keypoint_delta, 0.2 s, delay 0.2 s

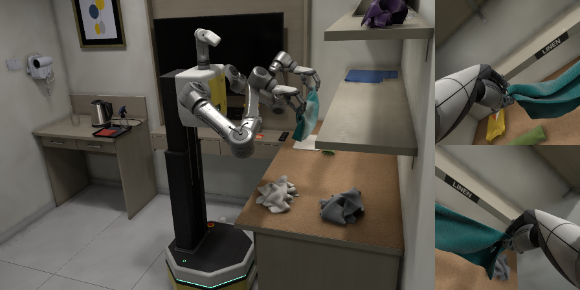R 323 504 1642, 32 94 -13, 87 -34 -36, 2, tips 19 52 133, 25 71 135, 7 69 136, -11 66 132. L 478 503 2021, 31 94 -14, -87 34 36, 3, tips 18 -48 134, 25 -70 135, 7 -64 137, -11 -60 132. Base. Camera 887, -2 36 93, 100 7 0

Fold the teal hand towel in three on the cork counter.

R500500500504499499496502502t503528484i498486496m499489496r500500500 L500500500504498499496501502t501486495i499507498m500509497 B500500500
